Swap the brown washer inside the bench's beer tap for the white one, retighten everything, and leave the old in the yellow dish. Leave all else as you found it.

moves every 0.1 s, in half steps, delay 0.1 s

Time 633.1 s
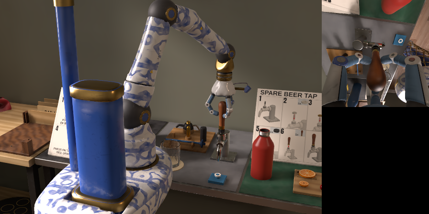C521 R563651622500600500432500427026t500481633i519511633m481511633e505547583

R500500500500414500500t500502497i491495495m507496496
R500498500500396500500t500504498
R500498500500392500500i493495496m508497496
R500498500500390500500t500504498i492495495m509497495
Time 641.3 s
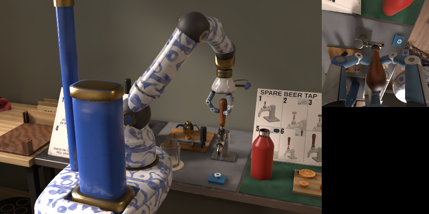C521 R563648622500600500434500425024t500481632i519510632m483509632e527554556

Ri492496496m506498497
hold
Rt500504498i492496495m507498496
R498496502500502500500i492495495
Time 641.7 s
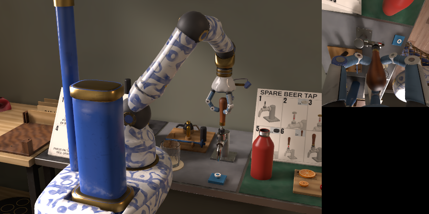C521 R563647622500600500434500424024t500481632i518511632m483509632e527554556

R491486505500512500500
R480476511500524500500
R459478523500548500500i491495495
R443486537500568500500
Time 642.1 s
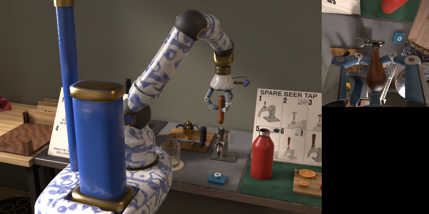C521 R561645623500600500428500430023t500481632i519510632m484509632e525553557

R434494543500584500500t500505497i490495494m508497496
R434502541500592500500
R441520537500594500500
R450538530500594500500t500505498
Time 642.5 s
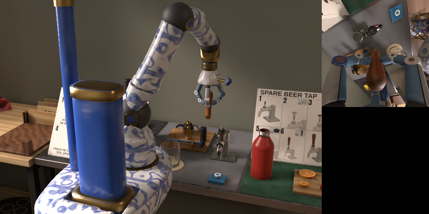C521 R547644633501600500401501489023t500481631i518511632m484509632e514547567

R461552524500594500500
R473560518500596500500
R480566513502596500500
R484570509502594500500
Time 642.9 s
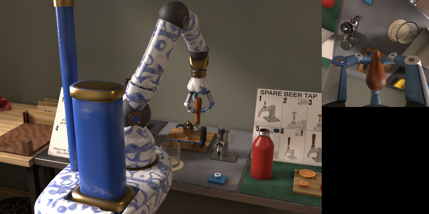C521 R539656637500600500416500555023t500481632i518511632m483509632e515549575

R488572508500594500500
R491576507500594500500
R493578503500590498500e518524546
R496576501500584498500
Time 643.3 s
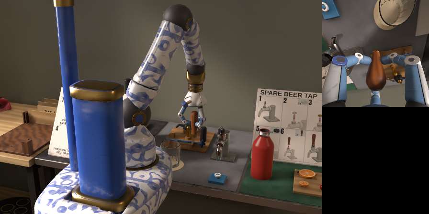C521 R537669639500600500461500592023t500481632i518511632m483509632e517552583

R498566502500564500500
R500554500500542500500
R500544498500522498500
R500536500
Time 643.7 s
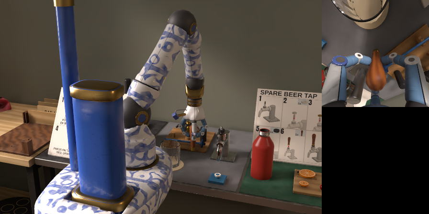C521 R536684639500600500508500600023t500481632i518511632m483509632e521557592

R500530500
R498524500
R498514500
hold
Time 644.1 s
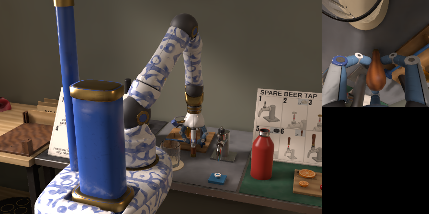C521 R536691639500600500511500599023t500481631i518511632m483509632e523561596

R500504498
hold
R500500500
hold
Rm509498496
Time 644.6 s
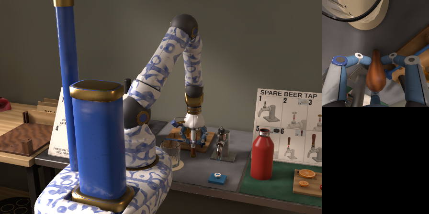C521 R536691639500600500511500599023t500481631i518511631m483509632e523561596

hold
R500500500
hold
hold
hold
R500500500
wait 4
Rt500503499i495497498m505499498
Rt500501500i499500500m501500500
Rt500499500i501500500m499500500
Rt500498500i501501500m499501500
Rt500497500i501501500m498501500
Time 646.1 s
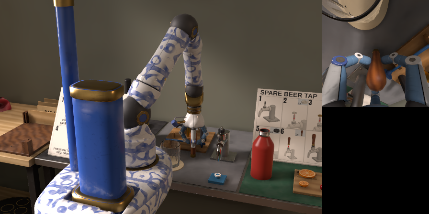C521 R536691640500600500511500599026t500480632i519512632m482510632e523561596

Rt500497500i502501500
Rt500495500i504502500m496503500
hold
Ri501501500m497502500
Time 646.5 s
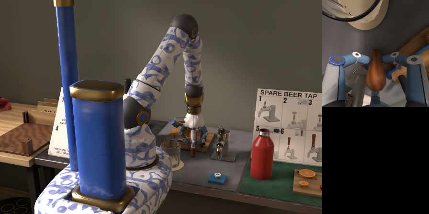C521 R536691640500600500511500599033t500476632i522513632m480512632e523561596

hold
R500492500t500499501
R500480498m499500500
R498464498
R500448498
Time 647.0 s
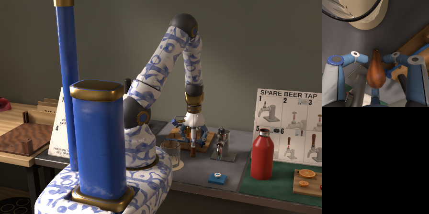C521 R536689639500600500511500599036t500474633i523514632m478513632e522560595

R500438500t500499500i502500500m499501500
R500436500
R500440500500514502500m499501500
R500448500500542502500t500499500
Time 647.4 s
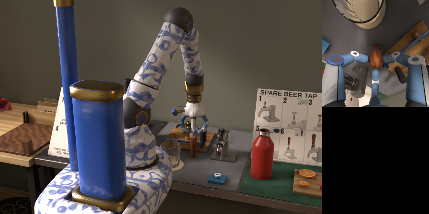C521 R536677639501600500511500599038t500473633i524514632m477514632e517554588

R502454498500568500500
R507456497500586500500
R509460493500594500500
R514464492500598500500
